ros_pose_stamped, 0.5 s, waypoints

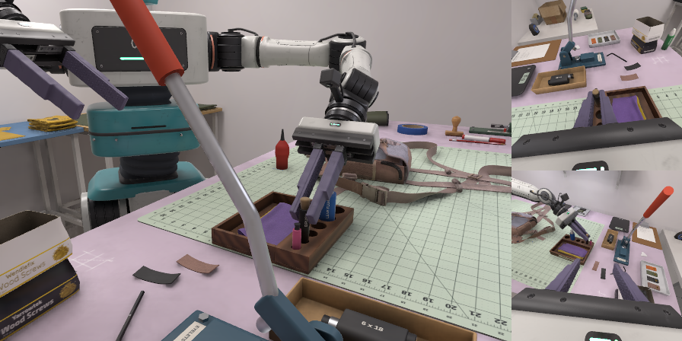R 485 -98 229, 53 63 -57, 77 -64 0, 80. L 623 168 76, 47 -63 -62, -80 -60 0, 14. Base. Camera 1058 -79 291, -89 35 -30, 36 93 0
right_pose: {position: {x: 0.4851, y: -0.0978, z: 0.2289}, orientation: {x: -0.803, y: -0.376, z: -0.418, w: 0.195}}
right_gripper: {position: 0.0798}
left_pose: {position: {x: 0.6232, y: 0.1679, z: 0.0755}, orientation: {x: 0.804, y: -0.401, z: 0.392, w: 0.197}}
left_gripper: {position: 0.0145}
base: {forward: 0.0000, left: 0.0000, turn_left: 0.000}

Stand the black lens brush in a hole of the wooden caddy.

right_pose: {position: {x: 0.4850, y: -0.0978, z: 0.2289}, orientation: {x: -0.803, y: -0.376, z: -0.418, w: 0.195}}
left_pose: {position: {x: 0.6236, y: 0.1686, z: 0.0542}, orientation: {x: 0.804, y: -0.401, z: 0.392, w: 0.196}}
left_gripper: {position: 0.0000}
